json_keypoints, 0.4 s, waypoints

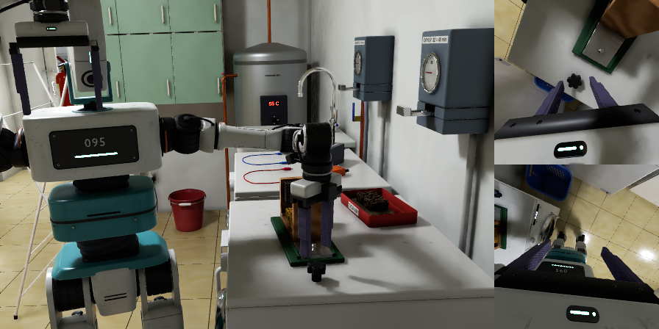R 302 -43 427, 0 0 -100, 0 -100 0, 128. L 415 472 81, 0 0 -100, -45 89 0, 65. Base. Camera 1284 65 533, -93 26 -26, 28 96 -3
{"right": {"points": [301.7, -43.2, 547.2, 301.9, 31.0, 427.4, 301.9, -117.0, 427.1]}, "left": {"points": [415.9, 472.0, 200.5, 396.3, 509.4, 80.5, 434.6, 433.7, 80.6]}, "base": [0.0, 0.0, 0.000]}

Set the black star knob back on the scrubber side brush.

{"right": {"points": [301.5, -43.2, 547.3, 301.6, 31.1, 427.5, 301.6, -116.9, 427.2]}, "left": {"points": [426.6, 468.5, 188.5, 406.0, 505.2, 68.4, 448.3, 431.6, 68.7]}}
